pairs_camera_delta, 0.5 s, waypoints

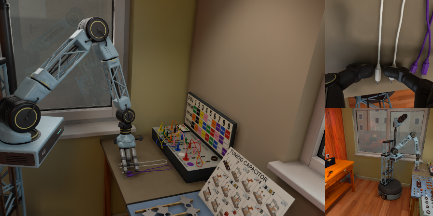R -204 310 1582, -2 98 19, 35 18 -92, 17, tips 0 -22 158, 30 125 157, 0 19 160, -30 125 157. Base. Camera 1631, 8 -93 -35

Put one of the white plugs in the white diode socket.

position x=-1 y=+5 z=+1 rotation rx=+0.0 ry=+0.0 rz=+0.0 grip=-11 thumb thumb_x=+0 thumb_y=+6 thumb_z=+0 index index_x=+0 index_y=-1 index_z=-1 middle middle_x=+0 middle_y=-6 middle_z=+1 ring ring_x=+0 ring_y=-1 ring_z=+0 | base forward=+0 left=+0 turn_left=+0.0
